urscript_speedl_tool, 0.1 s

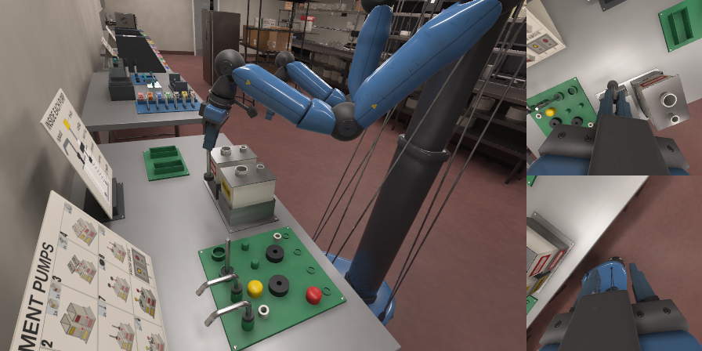R 64 365 1117, -16 99 4, 21 -1 98, 54. L -126 329 693, -25 97 3, 15 0 99, 11. Base. Camera 589, 5 52 85, 100 -9 0

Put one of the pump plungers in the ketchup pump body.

speedl(in_tool([0.000, 0.000, 0.000, 0.00, 0.00, 0.00]), a=5) # right
rq_move(110) # right
speedl(in_tool([0.066, 0.210, -0.080, -0.08, -0.01, 0.37]), a=5) # left
rq_move(254) # left
set_base([0.000, 0.000, 0.00])
